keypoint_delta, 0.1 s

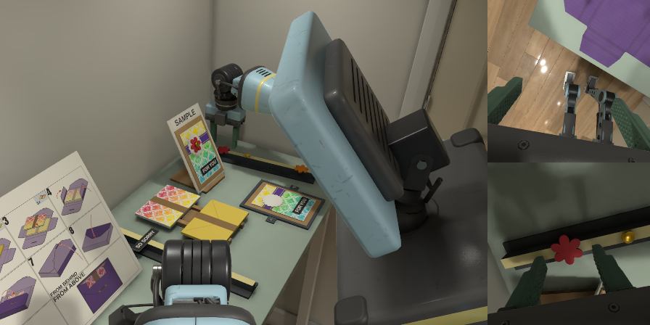R -13 737 1300, 0 100 1, 93 1 -36, 57. L -26 587 383, 0 100 0, 15 0 99, 110. Base. Camera 795, 3 53 85, 100 -6 0

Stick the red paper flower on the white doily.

R499512501 L500500500 B500500500
